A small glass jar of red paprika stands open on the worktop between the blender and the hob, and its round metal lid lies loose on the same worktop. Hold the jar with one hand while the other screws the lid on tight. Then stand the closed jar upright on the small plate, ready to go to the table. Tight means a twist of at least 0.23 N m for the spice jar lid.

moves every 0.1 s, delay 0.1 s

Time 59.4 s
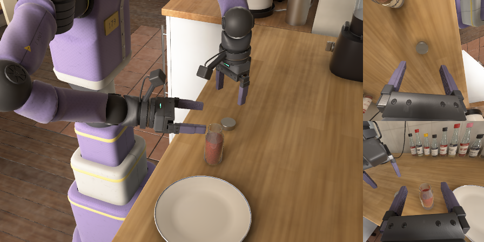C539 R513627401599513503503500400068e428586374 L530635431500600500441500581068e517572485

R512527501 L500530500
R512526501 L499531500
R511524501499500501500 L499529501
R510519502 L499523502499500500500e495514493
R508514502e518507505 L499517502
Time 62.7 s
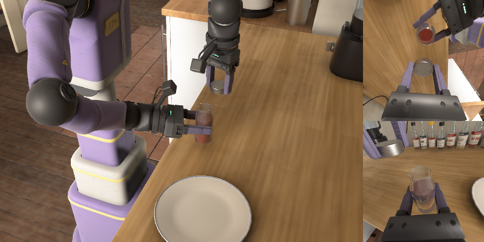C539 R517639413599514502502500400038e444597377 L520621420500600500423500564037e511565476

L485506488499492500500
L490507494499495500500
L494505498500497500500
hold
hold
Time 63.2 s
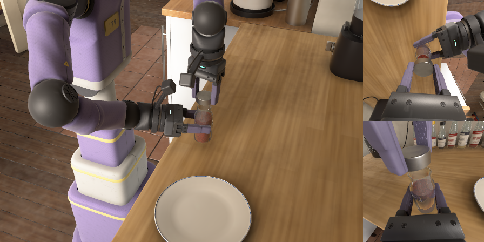C539 R517640413599514502502500400038e444598377 L513624413500600500416500554037e506567469

hold
L499501502
L499503501
L499504501
L499505502
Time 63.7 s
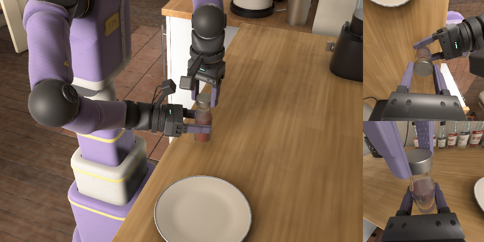C539 R517640413599514502502500400038e444598377 L513625413500600500416500554037e506568469

L499505502
L499503502
L499502502
hold
L499500501
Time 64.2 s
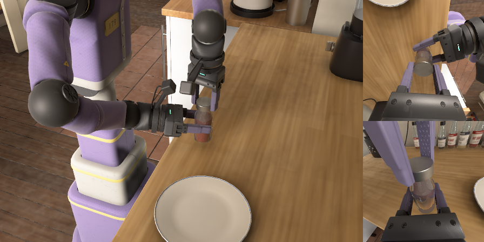C539 R517640413599514502502500400038e444598377 L513627413500600500416500554037e506569468

hold
L500499503
L499500504
L498500504
L497499503
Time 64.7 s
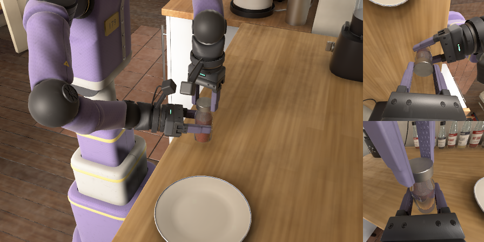C539 R517640413599514502502500400038e444598377 L513627413500600500416500554037e506570468

L497499502
L498502501
L500504502
hold
R499498502
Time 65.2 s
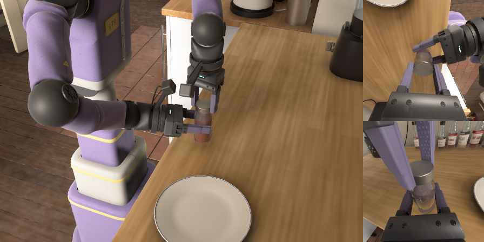C539 R517640413599515502502500400038e444598377 L513628413500600500416500554037e506570468

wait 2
L499500502500501500500
L499500502500511500500
L499500502500524500500
L499500503500539500500
L499500503499550500500
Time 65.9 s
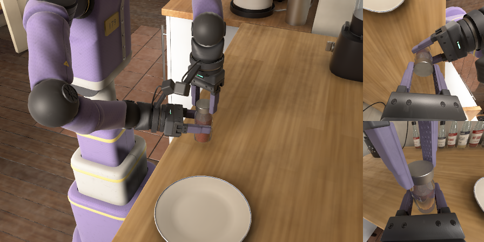C539 R517640413599515502502500400038e444598377 L513628413500600500426500568037e506571468

L499499502499554500500
L499500502500554500500
L499500502500555500500
L499500502500555500500
L499500502500555500500
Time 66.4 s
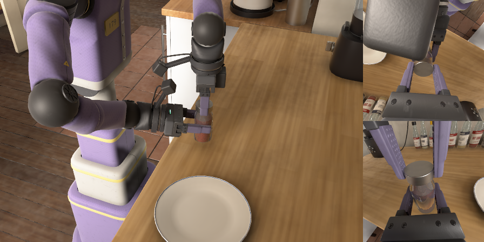C539 R517640413599514502502500400038e444598377 L513628413500600500517500599037e507574469

L499500502499555500500
L499500502499555500500
L499499502499555500500
L499500502499554500500
L499500502499555500500
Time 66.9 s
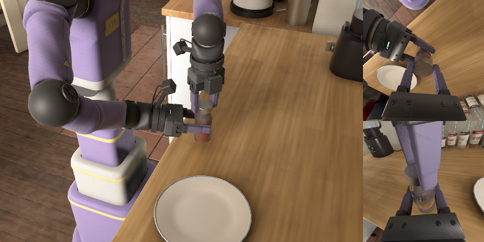C539 R517639413599514502502500400038e444598377 L513629413500600500594500535037e507576469

L499500502499555500500
L499500502499554500500
L499500502499555500500
L499500502499555500500
L499499502499555500500
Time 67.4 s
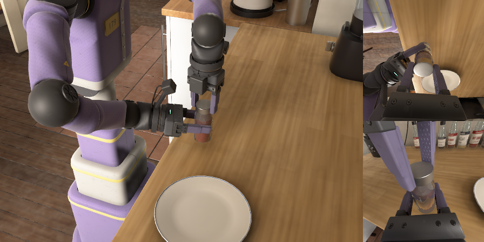C539 R517640413599515502502500400038e444598377 L513629413500600500578500437037e507578469

L499500502499555500500
L499500502499555500500
L499500502499554500500
L499500502500546500500
L499499502500536500500
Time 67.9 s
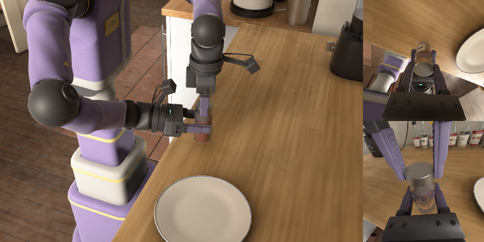C539 R517640413599515502502500400038e444598377 L513629413500600500485500401037e507579469

L499500502499526500500
L499500502499519501500
L499500503500511500500
hold
hold
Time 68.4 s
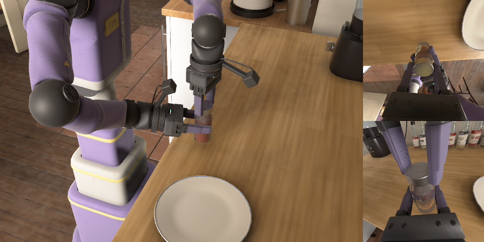C539 R517640413599515501501500400038e445598377 L513629413500600500445500417037e507580469

hold
L499500502500505500500
L499500502500510500500
L499500503500510500500
L498500503500508500500
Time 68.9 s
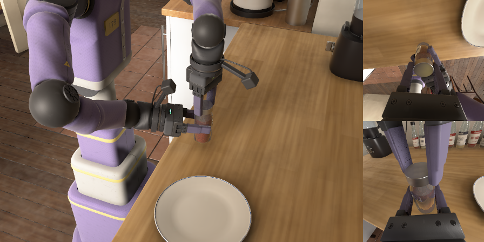C539 R517640413599514500500500400038e445598377 L513629413500600500439500421038e507580469

L498500503500506500500
hold
hold
L499500503500502500531
hold
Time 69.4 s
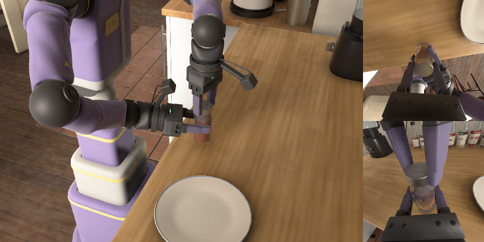C539 R517640413599514500500500400038e445598377 L513629413500600500435500424037e507580469

hold
hold
hold
hold
L499492502
L499479503
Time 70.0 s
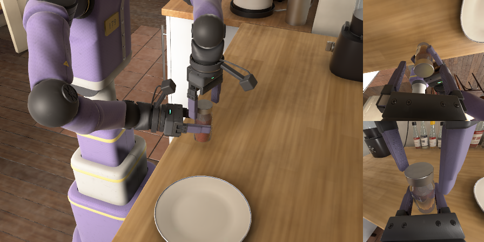C539 R517639413599514502502500400038e444598377 L513629413500600500434500425068e507580469

R499496498 L498466507
R499491491500502500500 L499459513
R499488482500504500500 L499460520
R499490473500504500500 L500468530
R499493466500505499500 L500479534e515487528
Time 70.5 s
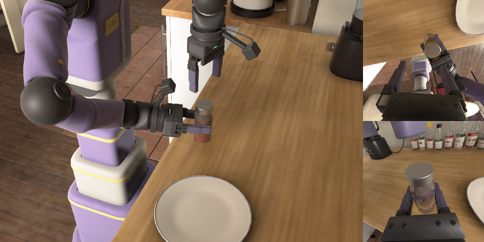C539 R516637409599515499499500400038e441595376 L513612417500600500434500425068e510571474

R499495461499506499500 L500488531e512491526
R498497458499506500500 L500494525e509499520
R498498457500506500500 L499497516
R499499458500506500500 L499499509
R499500458500506500500
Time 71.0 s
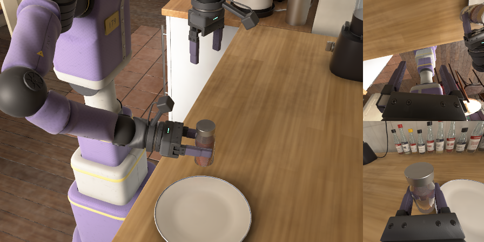C539 R516635387599514490490500401038e433589374 L514605431500600500434500425068e517568486

R498501461500506500500
R498502466500506500500
R498503470500506500500
R499504476500505500500
R499504482499505500500e510502500
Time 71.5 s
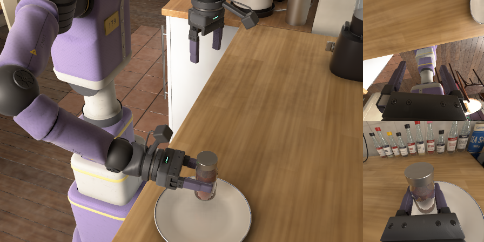C539 R516636366597514479479500402038e430589374 L514606432500600500434500425068e517568487

R499505489499505500500
R499504495
R499502500500501500500
hold
hold
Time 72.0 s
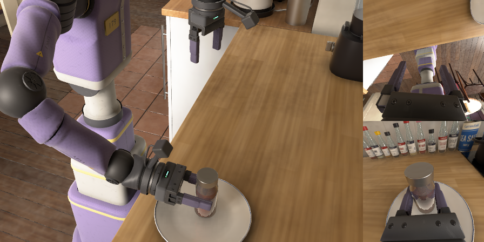C539 R515639359595514473473500404038e433589374 L514606432500600500434500425068e517568487

hold
R499501502
R500503502
R500504501
R499504501
R499504502
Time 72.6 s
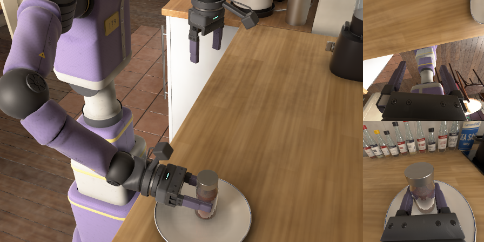C539 R516641359595514473473500404038e434590374 L514606432500600500434500425068e517568487

R499503502
R499501502
hold
hold
R499500502500500500530
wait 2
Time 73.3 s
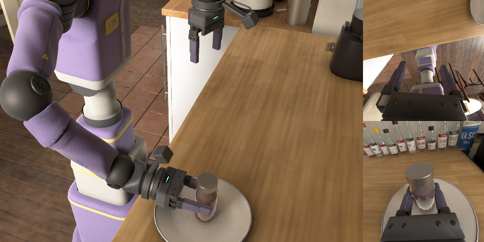C539 R516642359595514473473500404038e435592374 L514606432500600500434500425068e517568487

hold
hold
hold
R496496502
R488492505
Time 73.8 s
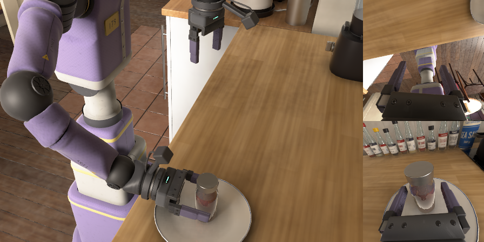C539 R516643359595514473473500404068e435592374 L514606432500600500434500425068e517568487

R481487507
R477481508
R477476508
R479473508
R482473507
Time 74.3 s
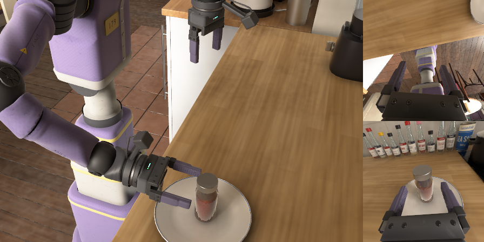C539 R506635362595514473473500404068e423586374 L514606432500600500434500425068e517568487

R485476506
R490483505
R496491503
hold
hold
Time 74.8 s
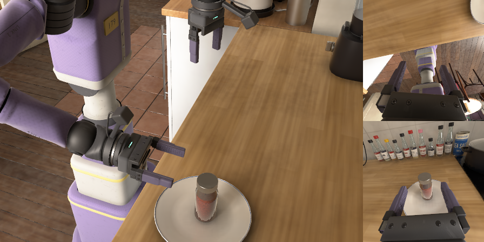C539 R499625364595514473473500404068e412581376 L514606432500600500434500425068e517568487

hold
hold
hold
hold
hold
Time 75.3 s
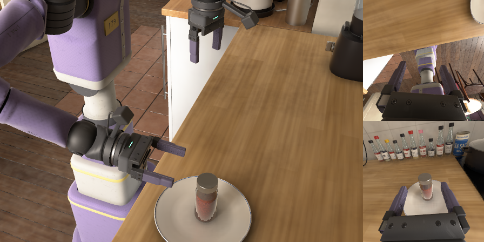C539 R499625364595514473473500404068e412581376 L514606432500600500434500425068e517568487

hold
hold
hold
hold
hold
